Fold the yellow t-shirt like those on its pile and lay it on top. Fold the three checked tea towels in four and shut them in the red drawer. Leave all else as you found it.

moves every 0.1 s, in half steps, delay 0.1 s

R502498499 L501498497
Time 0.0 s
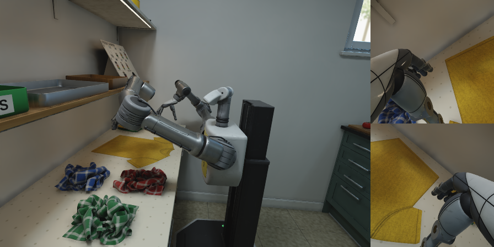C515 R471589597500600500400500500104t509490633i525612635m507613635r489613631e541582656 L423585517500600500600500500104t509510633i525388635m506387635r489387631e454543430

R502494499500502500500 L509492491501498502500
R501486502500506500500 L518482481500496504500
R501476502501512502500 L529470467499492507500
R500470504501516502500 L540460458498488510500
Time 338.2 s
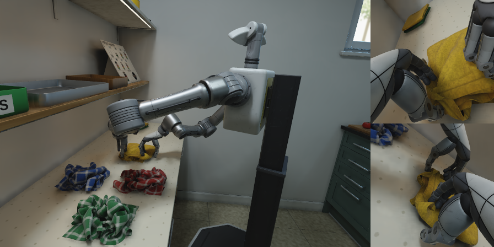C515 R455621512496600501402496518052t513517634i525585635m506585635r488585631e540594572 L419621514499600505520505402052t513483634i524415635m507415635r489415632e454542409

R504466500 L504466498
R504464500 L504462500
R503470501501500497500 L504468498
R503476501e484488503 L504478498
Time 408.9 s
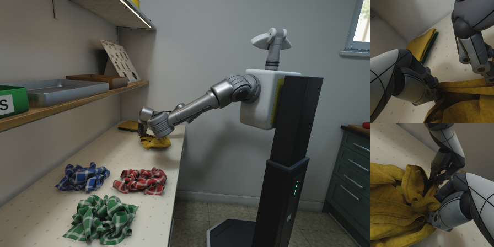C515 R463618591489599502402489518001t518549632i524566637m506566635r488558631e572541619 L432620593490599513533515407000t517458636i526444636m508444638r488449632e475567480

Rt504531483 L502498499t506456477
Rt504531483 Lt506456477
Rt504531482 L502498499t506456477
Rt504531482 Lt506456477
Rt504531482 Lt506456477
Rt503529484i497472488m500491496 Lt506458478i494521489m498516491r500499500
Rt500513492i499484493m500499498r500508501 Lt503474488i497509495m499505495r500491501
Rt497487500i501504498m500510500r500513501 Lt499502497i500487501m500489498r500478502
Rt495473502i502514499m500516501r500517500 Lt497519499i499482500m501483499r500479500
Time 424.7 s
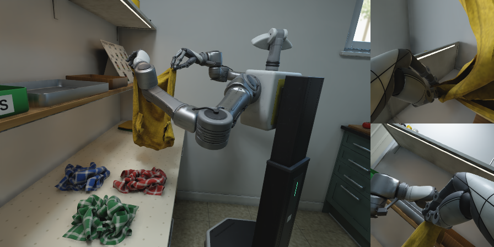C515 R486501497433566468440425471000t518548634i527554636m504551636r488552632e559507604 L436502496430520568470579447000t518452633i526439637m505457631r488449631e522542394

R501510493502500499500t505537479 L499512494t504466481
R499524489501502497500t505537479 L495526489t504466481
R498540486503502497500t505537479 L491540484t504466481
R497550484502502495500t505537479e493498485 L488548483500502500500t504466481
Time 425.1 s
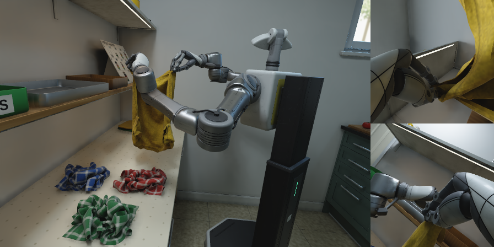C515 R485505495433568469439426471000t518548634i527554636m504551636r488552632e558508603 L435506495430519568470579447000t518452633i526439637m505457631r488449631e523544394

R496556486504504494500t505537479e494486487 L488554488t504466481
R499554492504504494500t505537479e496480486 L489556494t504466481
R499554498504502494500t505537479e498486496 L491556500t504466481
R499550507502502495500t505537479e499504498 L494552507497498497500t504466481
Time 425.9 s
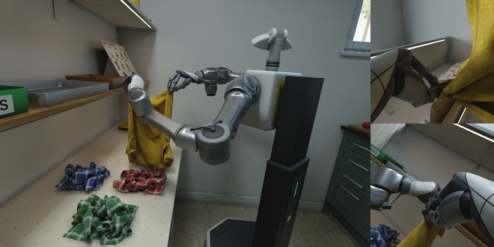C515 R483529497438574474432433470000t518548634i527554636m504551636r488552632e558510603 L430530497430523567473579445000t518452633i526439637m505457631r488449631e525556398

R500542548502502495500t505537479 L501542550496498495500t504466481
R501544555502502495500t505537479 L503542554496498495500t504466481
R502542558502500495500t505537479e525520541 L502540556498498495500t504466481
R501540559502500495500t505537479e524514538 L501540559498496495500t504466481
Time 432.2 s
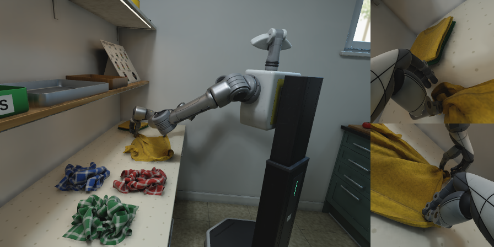C515 R468621603493600500401493492000t518549634i527555636m504551636r488552632e570525621 L414622603487599510540514409036t514475634i525423635m506424636r488423631e477568500

Rt505535480
Rt505535480
Rt505535480 L504492498t500502500i500499500m500498500r500498500
Rt505535480 L505476498501500502500
Rt505535480 L508456494502500505500
Rt505535480 L511440491503500507500
Rt505535480 L516440486503498507500
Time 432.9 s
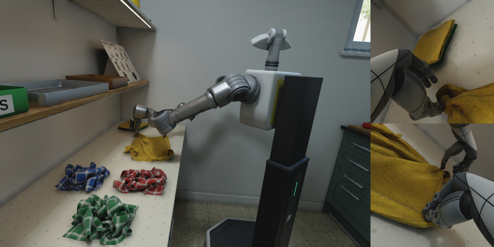C515 R467621603493600500401493492000t518549634i527555636m504551636r488552632e570525621 L415618602485598511540516410039t514477634i525422635m506422636r488421631e476568497

Rt505535480 L518452481502494504500
Rt505535480 L521470477500492500500
Rt505535480 L521480473501490497500
Rt505535480 L522484466500488496500
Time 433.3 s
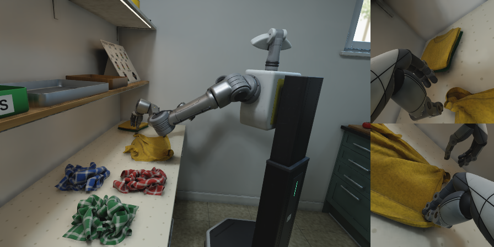C515 R468621603493600500401493492000t518549634i527555636m504551636r488552632e570525621 L418608598481598512543519411039t514477634i525422635m506422636r488421631e475568490

Rt505536480 L525486458499486494500
Rt505536480 L527486453499486494500
Rt505535480 L531488447499486494500
Rt505535479 L533490441499486494500
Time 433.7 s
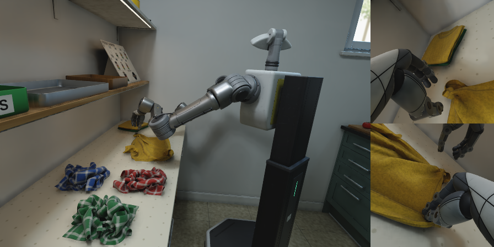C515 R468621603493600500401493492000t518549634i527555636m504551636r488552632e570525621 L423605590484598511552518416039t514477634i525422635m506422636r488421631e476570482

Rt505535479 L535492436498486495500
Rt505535480 L538492430498486495500
Rt505535480 L540494423499488494500
Rt505535480 L541494417499488494500e516496425
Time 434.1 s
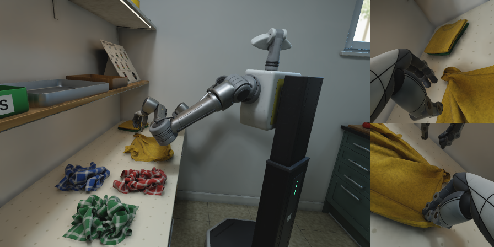C515 R468621603493600500401493492000t518549634i527555636m504551636r488552632e570525621 L430603576487599509561515422039t514477634i525422635m506422636r488421631e479573469

Rt505535480 L545494411499486494500
Rt505535480 L546496409499486494500
Rt505535480 L542498415498488495500
Rt505535480 L535498427498490495500
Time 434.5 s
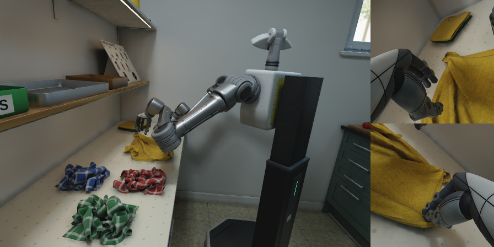C515 R468621603493600500401493492000t518549634i527555636m504551636r488552632e570525621 L439602557490599509569513429039t514477634i525422635m506422636r488421631e485573450

Rt505535480 L530500445498494495500
Rt505535480 L520500462498496496500
Rt505535480
Rt505535480 L505498496
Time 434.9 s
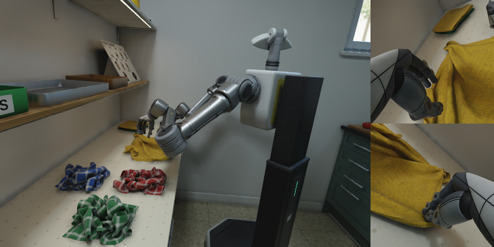C515 R468621603493600500401493492000t518549634i527555636m504551636r488552632e570525621 L445602545492599507573511433039t514477634i525422635m506422636r488421631e489571439

Rt505535480
Rt505535480
Rt505535480
Rt505535480e506518504
Rt505535480e514538511
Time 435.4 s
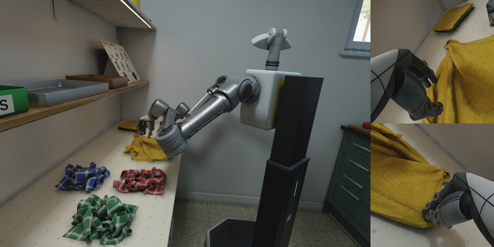C515 R468621603493600500401493492000t518549634i527555636m504551636r488552632e570525621 L445602544492599507574510433039t514477634i525422635m506422636r488421631e490571439

Rt505535480e517550512
Rt505535480e522556510
Rt505535480e525566506
R504498498t505535480e524574500
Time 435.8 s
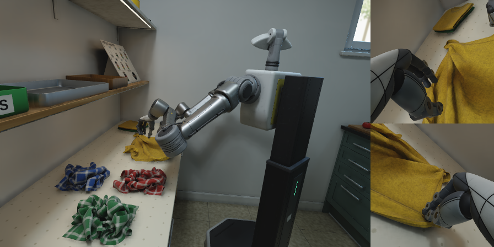C515 R468621603493600500401493492000t518549634i527555636m504551636r488552632e575534625 L445602544492599507574510433039t514477634i525422635m506422636r488421631e490571439

Rt505535480e523580492
R502498499t505535480e523582483
Rt505535480e518582472
Rt505535480e516582462
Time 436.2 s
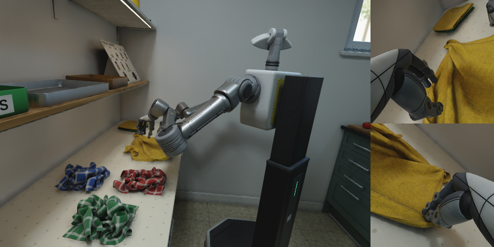C515 R468621603493600500401493492000t518549634i527555636m504551636r488552632e581551624 L445602544492599507574510433039t514477634i525422635m506422636r488421631e490571439

Rt505535480e512578453
Rt505535480e506574445
Rt505535480e501566436
R502498499t505535480e496558429
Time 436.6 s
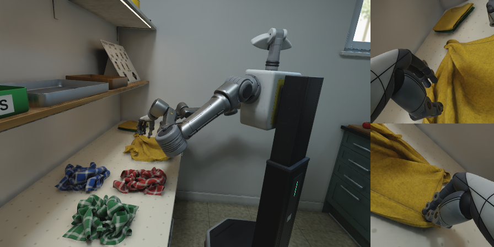C515 R468621603493600499401493492000t518549634i527555636m504551636r488552632e584568615 L445602544492599507574510433039t514477634i525422635m506422636r488421631e490571439

R502498499t505535480e492538444
Rt505535480e494516472
Rt505535480
Rt505535480
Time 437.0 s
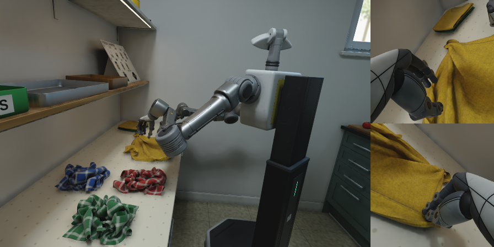C515 R468621603493600499401493492000t518550634i527555636m504551636r488552632e584577605 L445602544492599507574510433039t514477634i525422635m506422636r488421631e489571439

Rt505535480
R504496500t505535480
Rt505535480 L503498501
R505498502t505535480 L503498503 B500500502
R506498504t505535480 L504498505 B501499503
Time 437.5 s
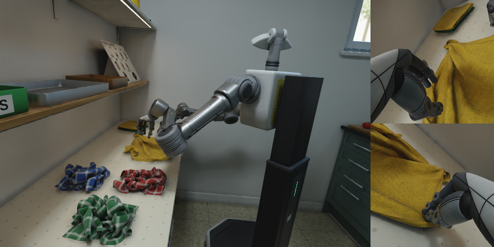C515 R468621603493600500401493492000t518550634i527555636m504551636r488552632e584577605 L445602544492599507574510433039t514477634i525422635m506422636r488421631e489571439

R509498505500502500500t505535480 L505498506500502500500 B502499504
R512498508t505535480 L507498510 B502499506
R513498509500502500500t505535480 L508498512500504500500 B502499507
R515496509500504500500t505535480 L509498511 B503498508
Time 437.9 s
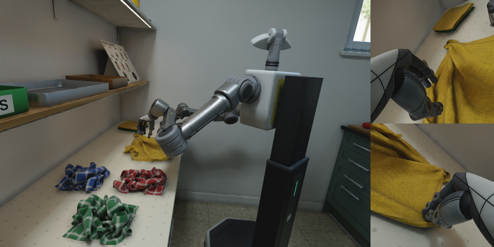C515 R468621603493600500401493492000t518550634i527555636m504551636r488552632e584578606 L445602544492599507574510433039t514477634i525422635m506422636r488421631e490572439

R516498510500504500500t505535480 L510496513500504500500 B503498509
R517500514500504500500t505535480 L510496517500504500500 B503498510
R520498515500504500500t505535480 L509498520501504502500 B504498511
R522496514500504500500t505535480 L511498519501506502500 B504498512
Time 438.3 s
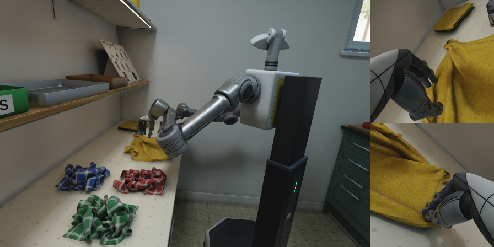C515 R468621603493600500401493492000t518550634i527555636m504551636r488552632e584579608 L445602544493600507574510433039t514477634i525422635m506422636r488421631e490572440

R523498516500506500500t505535480 L512498521500506500500 B505497514
R524500520500506500500t505535480 L513496523500506500500 B505497515
R524498520500506500500t505535480 L513496525500506500500 B505497515
R527498521500506500500t505535480 L513498525500506500500 B505497516
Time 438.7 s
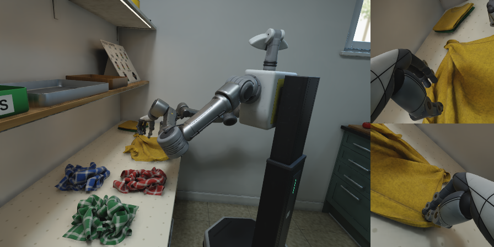C515 R468621603493600500401493492000t518550634i527555636m504551636r488552632e584582611 L445602544492599507574510433039t514477634i525422635m506422636r488421631e491573440

R530498522500506500500t505535480 L514498526500506500500 B506497518
R530498523500508500500t505535480 L515498528500508500500 B507497518
R530498523500508500500t505535480 L514498531500508500500 B507496519
R531498525500508500500t505535480 L515498533500508500500 B507496520
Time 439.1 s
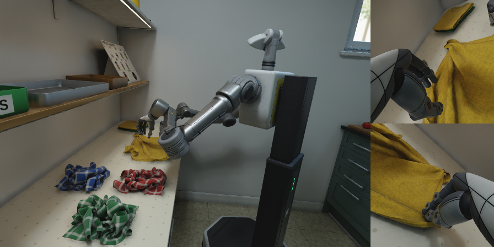C515 R468621603493600500401493492000t518550634i527555636m504551636r488552632e583585615 L445602544492599507574510433039t514477634i525422635m506422636r488421631e492574441

R533498524500508500500t505535480 L518496534500508500500 B507496521
R536498525500508500500t505535480 L519496533500508500500 B507496521
R535498528500508500500t505535480 L518498534500508500500 B507496522
R537500527499508498500t505535480 L518498536501510502500 B507496522
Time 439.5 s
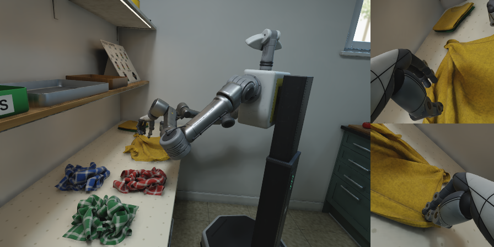C515 R468621603492600500401492492000t518550634i527555636m504551636r488552632e582588619 L445602544492600506574510433039t514477634i525422635m506422636r488421631e494576442

R536498530499510498500t505535480 L518498536500510500500 B508495523
R537498529500510500500t505535480 L519496537500510500500 B508495524
R538500531500510500500t505535480 L518498540500510500500 B508496524
R538500531500510500500t505535480 L520498539502510499500 B508496524
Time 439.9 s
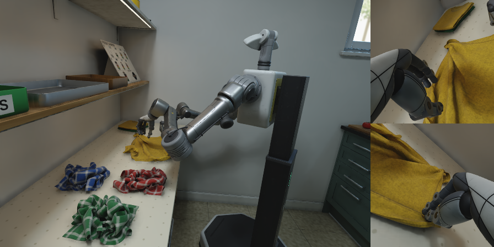C515 R468621603493600499401493492000t518550634i527555636m504551636r488552632e580591623 L445602544492600506574510433039t514477634i525422635m506422636r488421631e496577443

R537498529502510499500t505535480 L519496537502510499500 B509495524
R540498530502508499500t505535480 L519498537500510500500e487500525 B509495525
R541498532500508500500t505535480 L519498542501510502500e486500526 B508495525
R539498533500510500500t505535480 L521498541500510500500e488504527 B508495525
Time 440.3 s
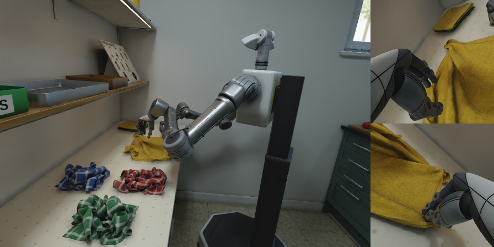C515 R468621603493600500401493492000t518550634i527555636m504551636r488552632e579594627 L445602544493599507573510433039t514477634i525422635m506422636r488421631e497578443

R540498530499510498500t505535480 L520496539500510500500e489506529 B509495525
R538498531499510498500t505535480 L520498539500510500500e489504529 B509496525
R538502531500510500500t505535480 L518500540500510500500 B508496525
R538500531500510500500t505535480 L519498537500510500500 B508495525
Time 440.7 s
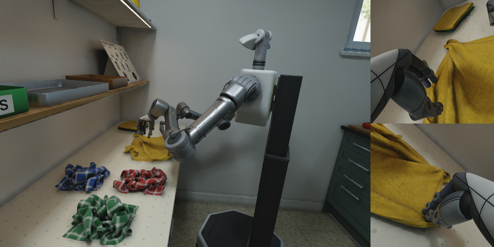C515 R468621603493600499401493492000t518550634i527555636m504551636r488552632e576597632 L445602544492599506574510433039t514477634i525422635m506422636r488421631e499578444

R541498532500510500500t505535480 L522496538500510500500 B509495525
R540498530500510500500t505535480 L520496539500510500500 B509495524
R536500532502510499500t505535480 L517500538502510499500 B508495524
R536498530502508499500t505535480 L517498538503508501500 B508496523
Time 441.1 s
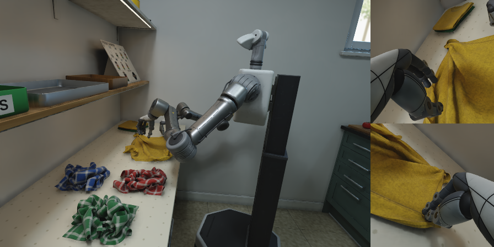C515 R468621603492600499401492492000t518550634i527555636m504551636r488552632e575599635 L445602544492600506574510433039t514477634i525422635m506422636r488421631e500579445

R537498527500508500500t505535480 L518496536501508502500 B508496523
R535498528500510500500t505535480 L518498536500510500500 B507496523
R535500528499510498500t505535480 L516498535500510500500 B507496522
R534498526499508498500t505535480 L516498535500508500500 B508496521
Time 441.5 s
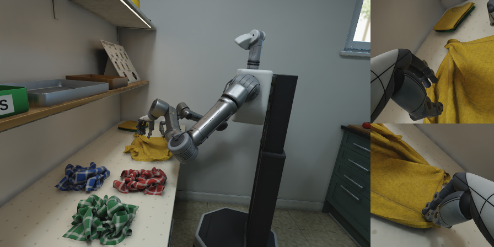C515 R467621602492600500401492492000t518550634i527555636m504551636r488552632e573601638 L445602544492599507574510433039t514477634i525422635m506422636r488421631e502581446

R531500525502508499500t505535480e527502516 L517498532500508500500 B507496521
R531500525502508499500t505535480 L515498533500508500500 B507496520
R532498523500508500500t505535480 L516498530500508500500 B507496519
R530496523500506500500t505535480 L515498528500508500500 B506496519
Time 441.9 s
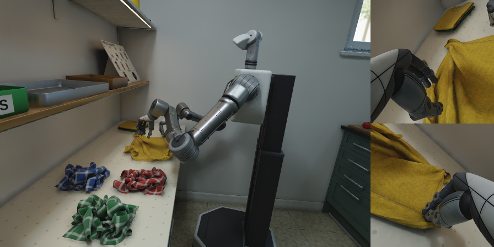C515 R467621602493600500401493492000t518550634i527555636m504551636r488552632e570602642 L445602544492599507574510433039t514477634i525422635m506422636r488421631e503581447

R528500522500506500500t505535480 L514498526500506500500 B506496518
R525498522500506500500t505535480 L513498525500506500500 B506497517
R524498520500506500500t505535480 L512498525500506500500 B505497516
R523498516502506499500t505535480 L511498524502506499500 B505497515
